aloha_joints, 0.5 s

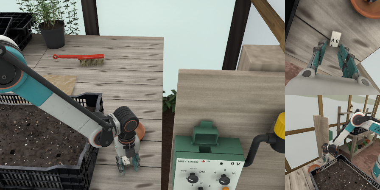R joints 4 68 147 0 90 101, 729 -46 22, 0 0 -100, 97 -26 0, 46. Torso joints 87. Camera 385 -657 928, 44 65 -62, 83 -56 -1
[0.066, 1.193, 2.561, -0.002, 1.568, 1.764, 0.38, 0.087]

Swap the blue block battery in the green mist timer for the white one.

[0.019, 1.198, 2.541, -0.002, 1.568, 1.811, 0.38, 0.087]
